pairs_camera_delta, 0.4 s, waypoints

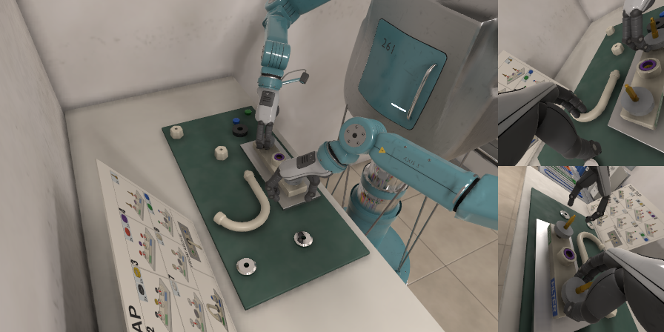R 48 -76 957, -3 71 70, -28 67 -69, 40, tips 15 20 124, 25 75 125, 7 75 125. L 97 65 777, -3 71 70, 100 9 -4, 55, tips 15 -12 125, 24 -81 126, 6 -81 125. Base. Camera 1480, 3 -71 -70

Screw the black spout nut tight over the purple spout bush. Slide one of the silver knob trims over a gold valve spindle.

R: position x=+0 y=+0 z=-1 rotation rx=-0.8 ry=+26.2 rz=+25.9 grip=-16 thumb thumb_x=+3 thumb_y=+26 thumb_z=-6 index index_x=-2 index_y=-14 index_z=-3 middle middle_x=-1 middle_y=-15 middle_z=-4 | L: position x=+0 y=+0 z=+1 rotation rx=-0.1 ry=+0.1 rz=+0.1 thumb thumb_x=+0 thumb_y=+0 thumb_z=+0 index index_x=+0 index_y=-1 index_z=+0 middle middle_x=+0 middle_y=-1 middle_z=+0 | base forward=+0 left=+0 turn_left=+0.0
